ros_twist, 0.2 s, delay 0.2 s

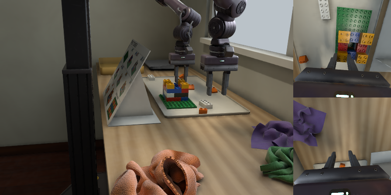R 354 -348 136, 0 0 -100, -100 3 0, 40. L 341 24 90, 0 0 -100, -100 3 0, 30. Base. Camera -34 -1217 394, 16 94 -29, 99 -17 1

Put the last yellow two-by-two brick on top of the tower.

right_twist: {linear: {x: 0.000, y: 0.000, z: 0.000}, angular: {x: 0.00, y: 0.00, z: 0.00}}
right_gripper: {position: 0.040}
left_twist: {linear: {x: 0.001, y: 0.000, z: 0.004}, angular: {x: 0.00, y: 0.00, z: 0.00}}
left_gripper: {position: 0.040}
cmd_vel: {linear: {x: 0.000, y: 0.000}, angular: {z: 0.00}}
